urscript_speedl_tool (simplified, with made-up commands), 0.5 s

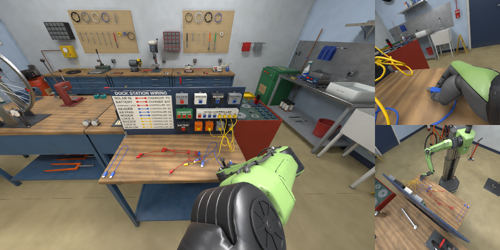R 289 696 524, -1 64 77, 100 -1 3, 1, tips 17 36 124, 16 59 125, 7 46 62, -10 43 56. Base. Head -60 36. Camera 709, 0 58 81, 100 0 0

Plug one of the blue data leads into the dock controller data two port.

speedl(in_tool([-0.002, 0.000, -0.001, 0.00, 0.00, 0.00]), a=5)
rq_move(255)
set_thumb([-0.003, -0.040, 0.016])
set_index([-0.007, 0.037, 0.016])
set_middle([0.000, 0.000, 0.000])
set_ring([0.000, 0.000, 0.000])
set_base([0.000, 0.000, 0.000])
set_head([0.00, 0.00])
